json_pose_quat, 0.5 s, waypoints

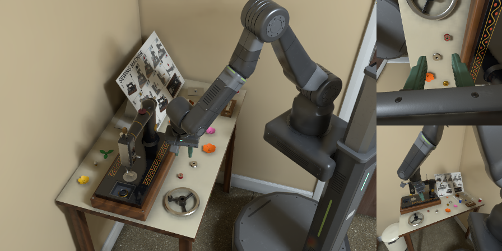R 235 468 196, 12 -13 -98, 77 64 1, 37. Base. Camera -559 1096 1231, 58 -47 -67, -63 -77 0
{"arm": {"position": [0.235, 0.468, 0.196], "rotation": [0.084, 0.421, 0.902, -0.034], "gripper": 0.037}, "base": [0.000, 0.000, 0.000]}

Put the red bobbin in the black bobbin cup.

{"arm": {"position": [0.289, 0.442, 0.053], "rotation": [0.097, 0.355, 0.929, -0.036]}}
